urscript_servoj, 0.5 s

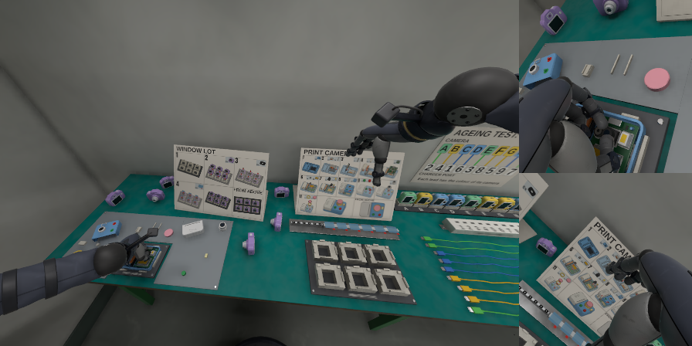R joints -4 119 20 126 95 -58 50, 450 -308 387, 0 0 -100, 100 0 0, 96, tips 15 -12 123, 21 106 124, 4 106 125, -13 107 122, -28 104 102. L joints 65 72 -104 114 21 -57 110, 470 368 26, 7 -10 -99, -83 -55 0, 2, tips 18 -34 106, 18 -57 107, 7 -45 62, -10 -43 56, -22 -42 51. Torso joints 741. Base. Camera 134 -9 657, 76 -8 -65, -11 -99 0
servoj([-0.0623, 2.0721, 0.3426, 2.2000, 1.6497, -1.0134, 0.8663]) # right
rq_move(0) # right
set_thumb([0.015, -0.012, 0.123]) # right
set_index([0.021, 0.106, 0.124]) # right
set_middle([0.004, 0.106, 0.125]) # right
set_ring([-0.013, 0.107, 0.122]) # right
set_little([-0.028, 0.104, 0.102]) # right
servoj([1.1349, 1.2505, -1.8154, 1.9870, 0.3602, -1.0035, 1.9191]) # left
rq_move(249) # left
set_thumb([0.018, -0.034, 0.106]) # left
set_index([0.018, -0.057, 0.107]) # left
set_middle([0.007, -0.045, 0.062]) # left
set_ring([-0.010, -0.043, 0.056]) # left
set_little([-0.022, -0.042, 0.051]) # left
set_torso([0.741])
set_base([0.000, 0.000, 0.0000])

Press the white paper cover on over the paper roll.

servoj([-0.0686, 2.0765, 0.3456, 2.1988, 1.6487, -1.0090, 0.8698]) # right
servoj([1.1382, 1.2569, -1.8106, 1.9961, 0.3675, -1.0081, 1.9100]) # left
rq_move(238) # left
set_thumb([0.018, -0.032, 0.105]) # left
set_index([0.018, -0.062, 0.108]) # left
set_middle([0.007, -0.044, 0.069]) # left
set_ring([-0.010, -0.041, 0.062]) # left
set_little([-0.022, -0.041, 0.054]) # left
set_base([0.000, 0.000, -0.0002])
